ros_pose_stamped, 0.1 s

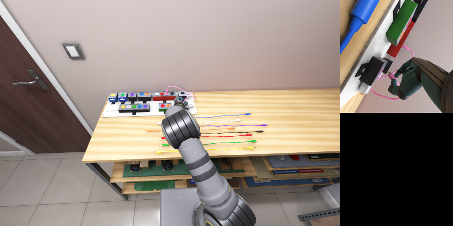R 662 35 71, 60 -73 -33, 79 61 7, 2, tips 15 28 91, 15 48 92, 5 38 53. Base. Camera 20 156 645, 68 -3 -73, -4 -100 0
pose: {position: {x: 0.6619, y: 0.0348, z: 0.0709}, orientation: {x: 0.376, y: 0.724, z: -0.228, w: 0.531}}
gripper: {position: 0.0018}
thumb: {thumb_x: 0.0152, thumb_y: 0.0284, thumb_z: 0.0907}
index: {index_x: 0.0153, index_y: 0.0479, index_z: 0.0922}
middle: {middle_x: 0.0053, middle_y: 0.0377, middle_z: 0.0529}
base: {forward: 0.0000, left: 0.0000, turn_left: 0.000}

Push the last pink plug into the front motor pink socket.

pose: {position: {x: 0.6627, y: 0.0335, z: 0.0685}, orientation: {x: 0.372, y: 0.727, z: -0.234, w: 0.528}}
gripper: {position: 0.0000}
thumb: {thumb_x: 0.0160, thumb_y: 0.0357, thumb_z: 0.0873}
index: {index_x: 0.0163, index_y: 0.0417, index_z: 0.0890}
middle: {middle_x: 0.0053, middle_y: 0.0375, middle_z: 0.0531}
base: {forward: 0.0000, left: 0.0002, turn_left: 0.000}
